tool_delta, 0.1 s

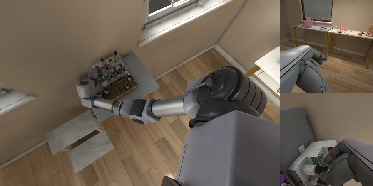R -243 760 433, 50 78 38, -58 -2 82, 9, tips 15 34 124, 21 58 126, 5 58 125, -12 43 55, -28 40 51. L -477 621 -320, -62 77 13, 32 9 94, 96, tips 15 12 123, 26 -105 124, 5 -106 125, -16 -106 122, -40 -102 103. Base. Camera 1654, 0 92 39, 100 0 0

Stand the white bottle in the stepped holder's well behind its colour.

R503500504500500500491t503521492i499485494m500490496r500500500l500500500 L500500500 B500500500
